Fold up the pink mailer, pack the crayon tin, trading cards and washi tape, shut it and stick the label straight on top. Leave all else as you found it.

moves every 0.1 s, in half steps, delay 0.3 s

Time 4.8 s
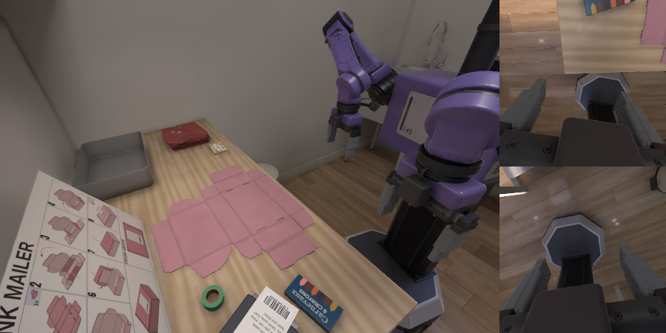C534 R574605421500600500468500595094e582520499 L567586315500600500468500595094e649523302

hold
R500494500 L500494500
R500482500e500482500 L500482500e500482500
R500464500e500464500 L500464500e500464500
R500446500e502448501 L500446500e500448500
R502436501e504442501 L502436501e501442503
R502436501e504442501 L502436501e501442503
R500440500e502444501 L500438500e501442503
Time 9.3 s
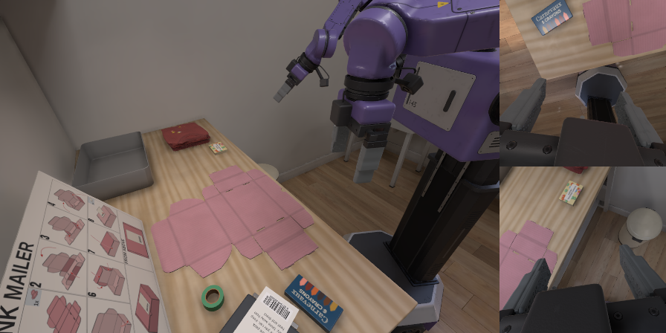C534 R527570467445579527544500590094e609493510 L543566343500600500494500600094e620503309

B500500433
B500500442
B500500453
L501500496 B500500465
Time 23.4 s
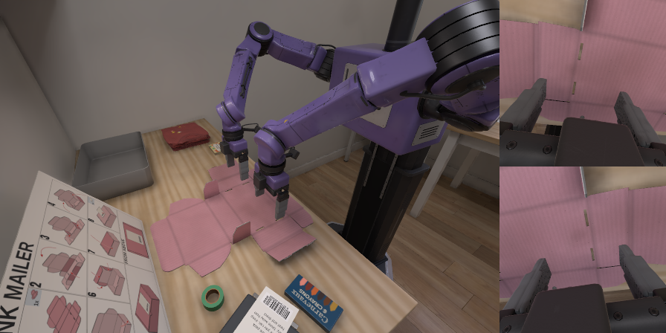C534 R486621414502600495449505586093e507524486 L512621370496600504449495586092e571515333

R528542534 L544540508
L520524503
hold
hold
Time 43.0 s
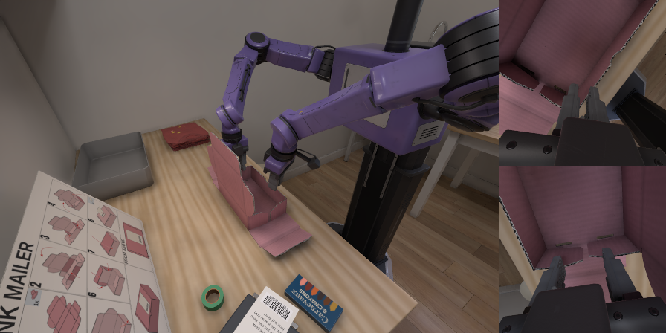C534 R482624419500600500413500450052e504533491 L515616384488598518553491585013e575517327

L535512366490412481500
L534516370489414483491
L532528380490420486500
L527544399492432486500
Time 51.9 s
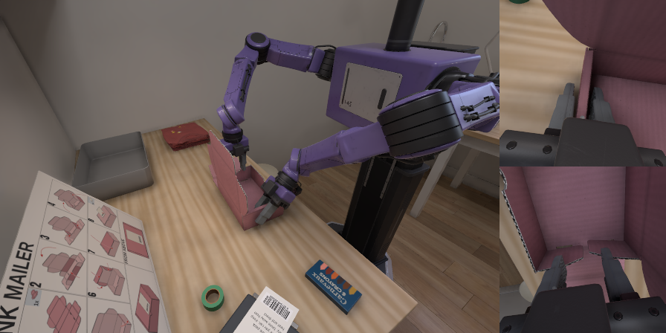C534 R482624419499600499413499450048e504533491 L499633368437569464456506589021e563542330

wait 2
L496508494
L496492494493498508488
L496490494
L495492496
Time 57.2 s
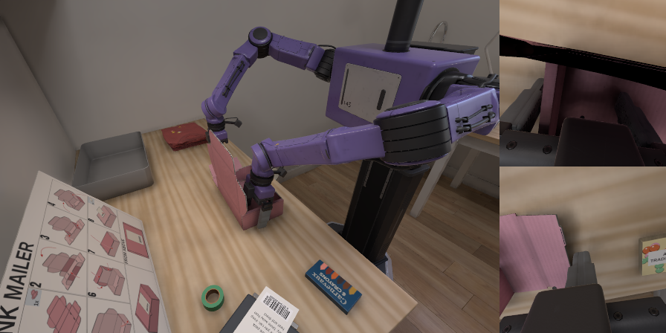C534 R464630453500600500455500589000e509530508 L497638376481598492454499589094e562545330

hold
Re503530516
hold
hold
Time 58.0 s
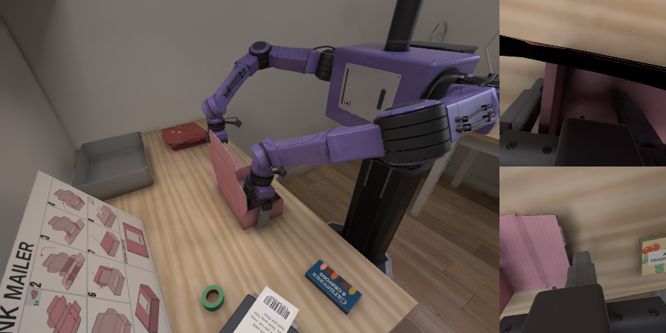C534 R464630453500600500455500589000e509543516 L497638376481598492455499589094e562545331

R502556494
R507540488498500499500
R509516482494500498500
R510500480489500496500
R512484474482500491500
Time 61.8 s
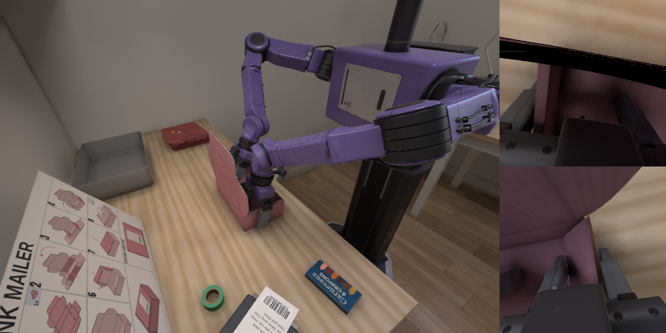C534 R476631413449580469453505588045e504534496 L497638376481598492454499589094e562545330

R490510509502500511490
R491510507502502505490
R494512504503502503490
R494522504
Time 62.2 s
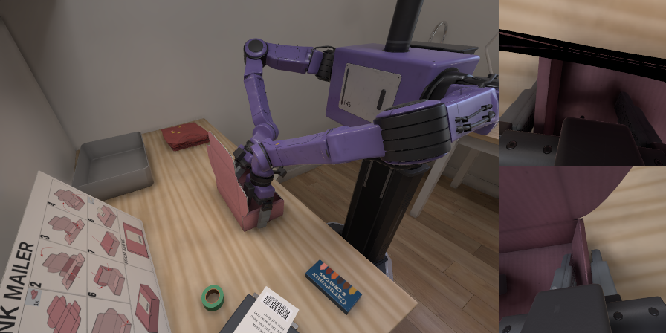C534 R474631415434568469453495588024e503539495 L497638376481598491454499589093e562545331

R495530502504502501495
R495538502
R496542500504502501506
R496544500
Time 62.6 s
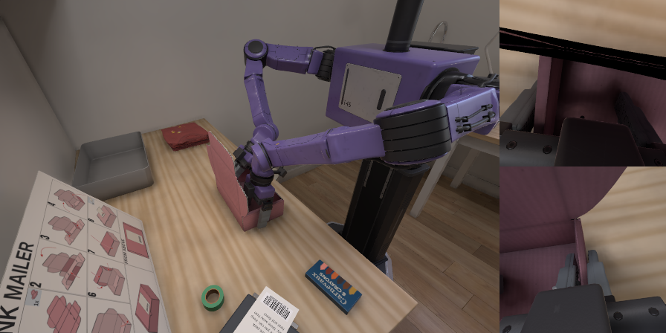C534 R474631416433567468453495588016e504540496 L497638376481598491454499589093e562545331

hold
hold
R493532502
hold
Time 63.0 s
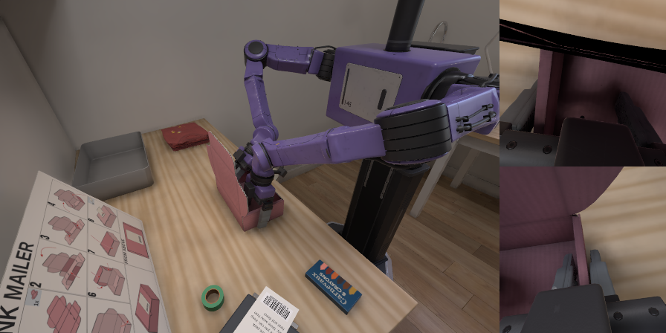C534 R474633416434568469453494588021e503540495 L497638376480598491454499589094e562545331

hold
R492510499
R492494499498502510488
R492490499
hold
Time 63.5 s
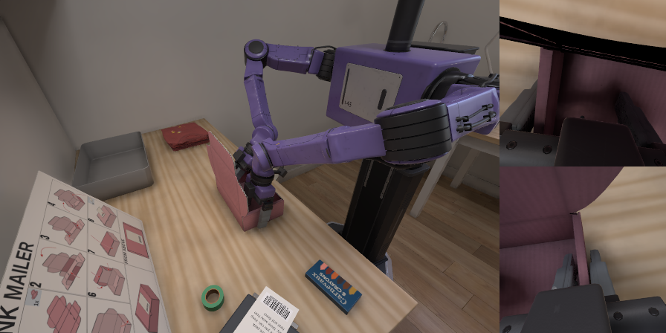C534 R474634416435570470453494588021e503540494 L497638376480598491454499589094e562545331

hold
hold
R494496498499502508495
hold
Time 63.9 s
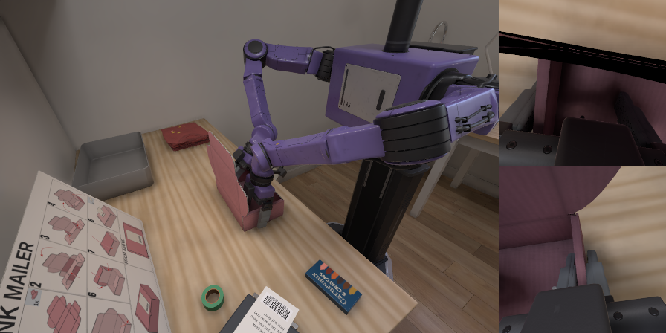C534 R474633416435570469453495588014e503539495 L497638376481598492454499589093e562545330

hold
hold
R494508498
R494518500501502509508
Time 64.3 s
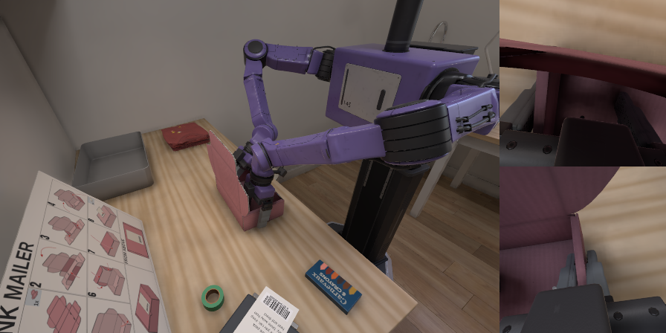C534 R474633416435569469453495588013e504539496 L497638376481598492454499589093e562545330

R494524500
R496528500501502509510
R497532501504502508507
R497532501505502508500
R497532501
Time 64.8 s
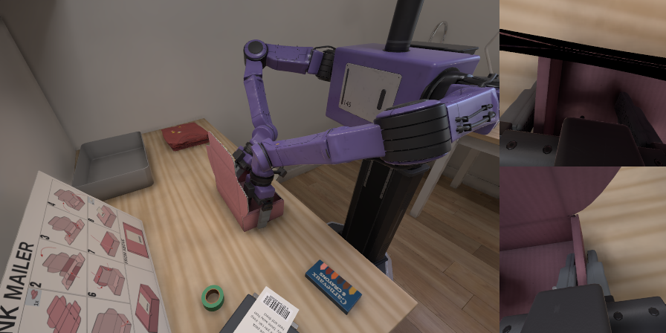C534 R474633416434568469453495588024e503540495 L497638376481598491454499589093e562545331

hold
hold
R496530500499504508500
hold
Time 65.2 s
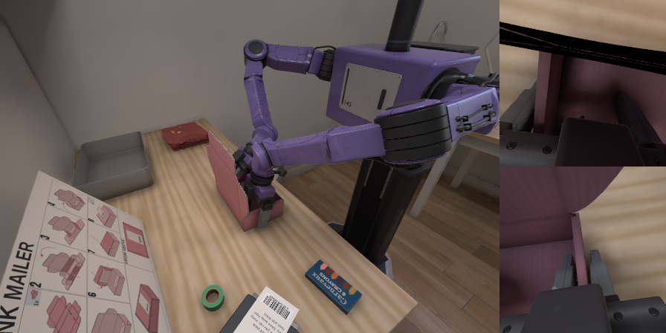C534 R474634416434569470452492587021e503540494 L497638376480598491454499589093e562545331

hold
R494504498500500500500 L496504499500500500500
hold
hold
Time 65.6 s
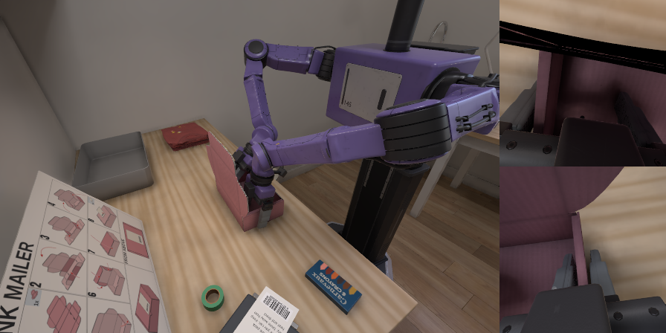C534 R474634416435570471452492587021e503539494 L497638376480598491454499589093e562545331

hold
R494504500
R496486500 L496486499498500499496
R496456500 L496458499
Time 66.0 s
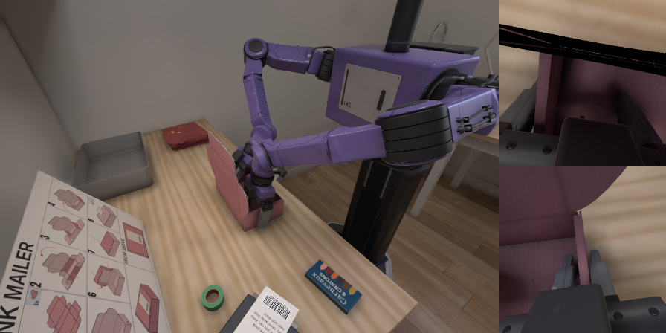C534 R474634416437572471451492587021e503538494 L497638376480598492454498589094e562545330

R494426511498508499504 L500420496498502499489e516456487
R493406530496518492500 L507392488499506497500e529444474
R487420559492536482510 L521394465500520496500e545454455
R477450592487556472500 L539424431499538491500e566470433
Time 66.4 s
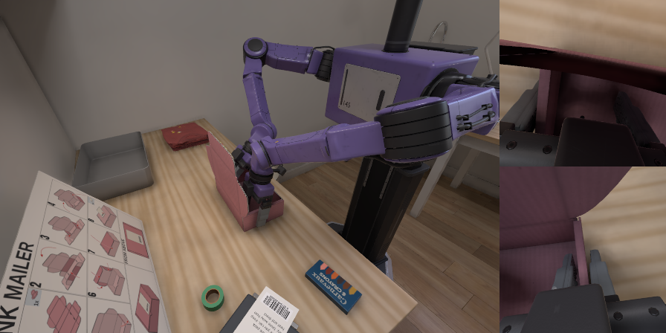C534 R473630416435570471452492587023e504537495 L496635376481598491454499589083e562544330

R467484616482572461511 L554460396498554489500e589494411
R464502632481582454500 L567486371499566487500e601512407
R464508636481586453510 L574500359497572486497e610522411
R466508637481588453500 L579504357497576484500e615526421
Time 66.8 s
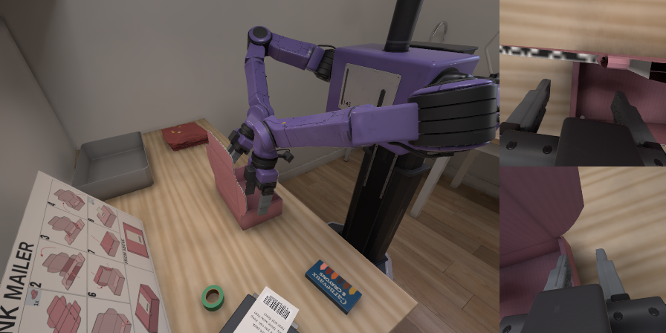C534 R471618426438576480471501596046e508529504 L500619369482598493466501594083e568536324

R469508636481588453511 L580506355497576484500e614528434
R469508636479588454500 L580508355497576484500e612528446
R467508633480588452510 L581508353497576484500e603528457
R470508632480588452500 L581508353495576485500e600524467
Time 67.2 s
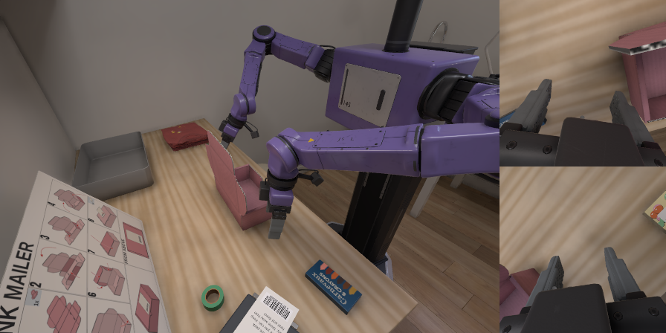C534 R465619447454589497519513597067e513529517 L512618347487599498505503600080e586538309

R470512626481584454508 L576516360497574486500e586522476
R473526614483576460500 L568532374497566486500e563526485
R475546591488558468500 L551550404498552489500
R480566561492538480500 L531568441496532492500
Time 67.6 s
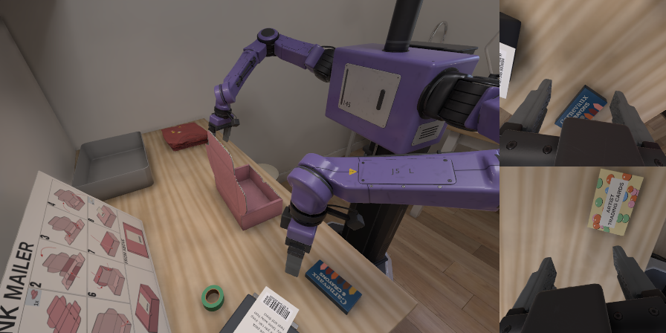C534 R460620469479598503566512574086e518532527 L524619323494600500547503588080e603543301

R487566534 L512566473
R494546515 L503546491
R498520506500502500500 L501520498500502500500
hold
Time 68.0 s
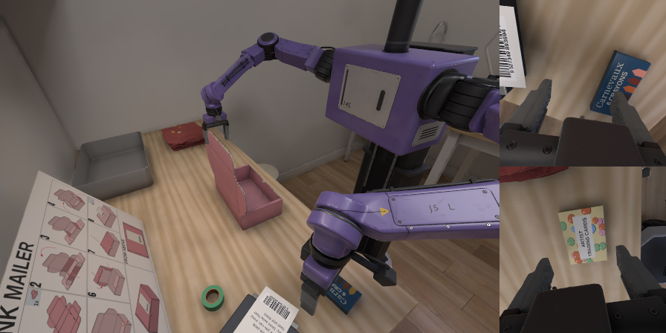C534 R456628483497600499587503549085e519536529 L532627309500600500569500572080e612547299

hold
hold
L537500544500512500500
R499502502 L570502582500522500500
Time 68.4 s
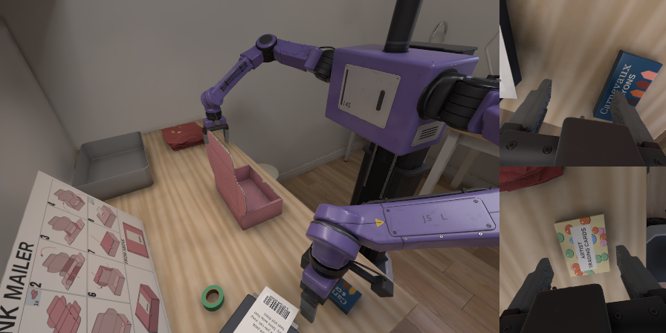C534 R456632484497600499588503547085e518538528 L532631308501600500570500571080e610548299

R499512508 L572514582500522500500
R500524517 L547526552
R498536516 L518536520e503516499
R495540509 L503540503
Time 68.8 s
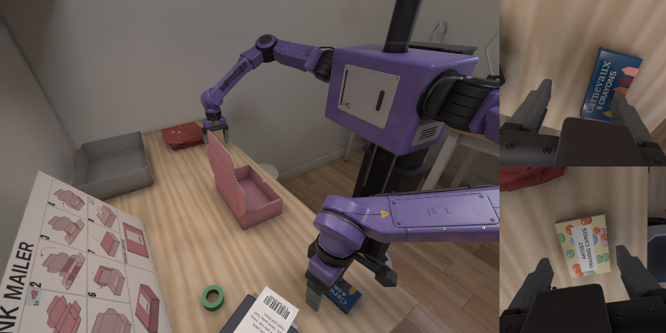C534 R455632484497600499588503547085e518538528 L538631315500600499575500566080e614548299

R497532503 L500532500
R498520499500500500460 L501520498500500500460
R502508501500500500460 L502510501500500500460
R502504501500500500460 L502504501500500500460
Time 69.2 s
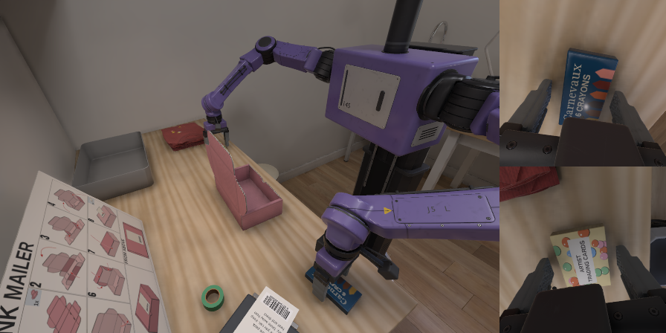C534 R455638487498600499588503547085e517540528 L542637319501600500578500563080e617550298

R500502500500500500490 L500502500500500500490
R500502500500500500490 L500502500500500500490
R500502500500500500490 L500502500500500500490
hold
hold
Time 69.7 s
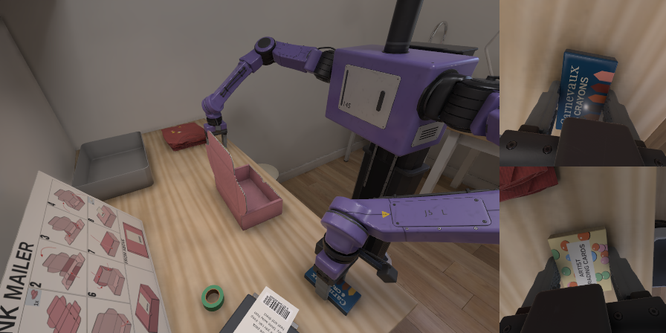C534 R455639487498600499588502547063e516540527 L542638319501600500578500563057e616551299

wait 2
R500470500 L500470500
R503438499500498500500 L499436502
R505400493500492500500e527472529 L492400510500494500500
R510386485500484500500e526472527 L483386528500484500500e499470502
R517404466500462500500e516478514 L459408559500464500500
R523436444502440501500e503484499 L434442591500446500500
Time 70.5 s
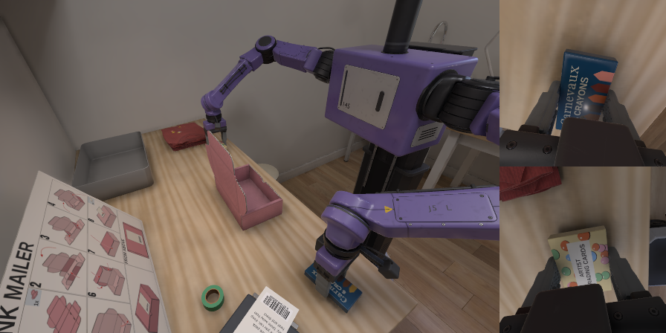C534 R455634486497600499588503548063e517539528 L542633319501600500577500563057e617550298

R528466425503420499500 L414476617500430500500
R530482415503410499500 L404492631500422500500
R533490412503406499500 L402498636499418502500e353468556
R535492411502406501500 L403500641499416502500e357476568
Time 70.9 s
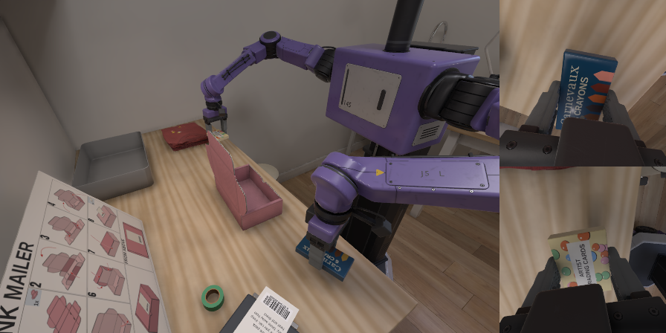C534 R458619481497600499575503566063e521535531 L535619329501600499563500578057e613545299

R537492413502406501500 L403500641499416502500
R535490411502404501500e476494461 L402502643501416503500
R535492411502404501500e476500461 L401502640501416503500
R535492413502406501500 L401502638501418503500
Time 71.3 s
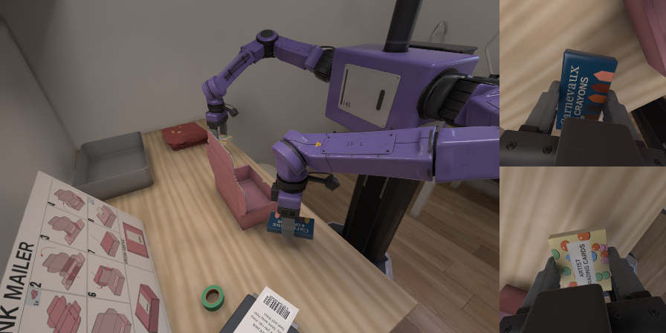C534 R463617466498600500531501595063e517533526 L519618351501600499521501598057e589539307

R531492422500418500500 L413500624501426503500e409496613
R526494437500432500500 L430500602501440503500e429502599
R517496459500456500500 L454500566501460503500e459504564
Le479504533
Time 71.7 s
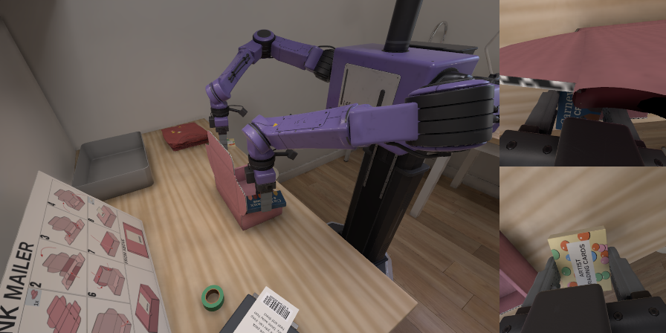C534 R469616452498600500478500598063e513532519 L503619374502600499474501597057e568536325

R503498493
hold
L500498500499500502500
hold
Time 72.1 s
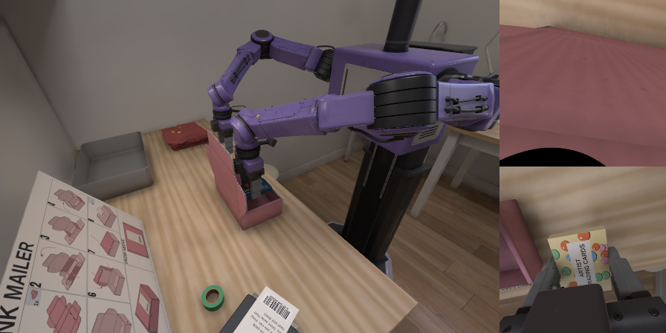C534 R471615445498600499455500589063e511532515 L496619385501600500454501589057e559536338

hold
hold
hold
hold
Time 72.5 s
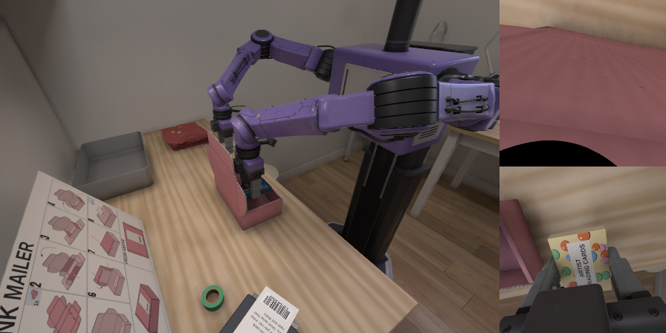C534 R471615445498600499454500589063e511532515 L496619385500600499453501589057e559536338

R502498501
hold
hold
R502498501
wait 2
L499530497
L500560496
L500588494e487554506
L498596493
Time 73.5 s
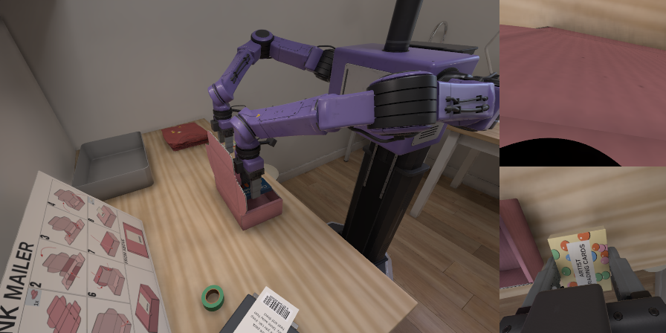C534 R472615445498600499455500589063e511532515 L496619385500600499454501589057e559536338

L499582497
L501558498
L502532501
L500512500500500500510
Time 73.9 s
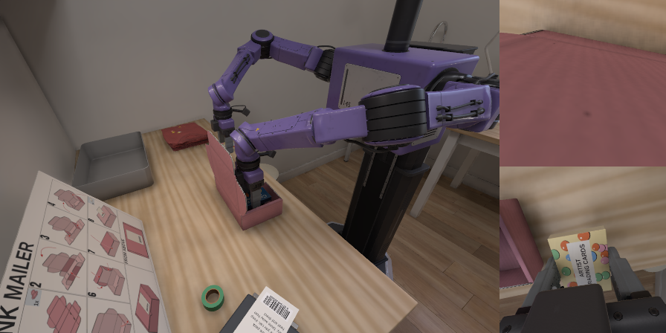C534 R472615445498600499455500589063e511532515 L496630384501600499454501589057e558543339

L500508500500500500509
L498498499
L500468500
L503434499e509462488
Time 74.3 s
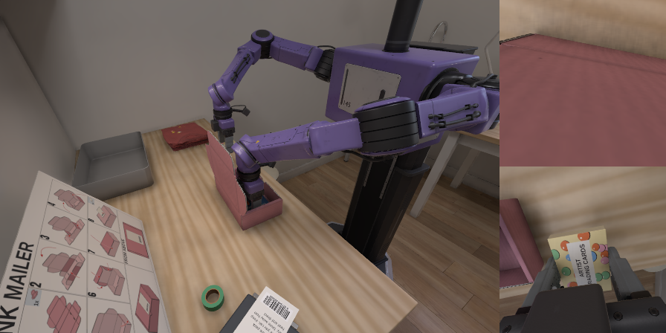C534 R472615445498600499455500589063e511532515 L496637384500600500454500589062e557547340

L507400492e520444475
L517384478499500502500e530432464
L537400448496500505500e550432440
R502500494 L561426416495500507503e574438417
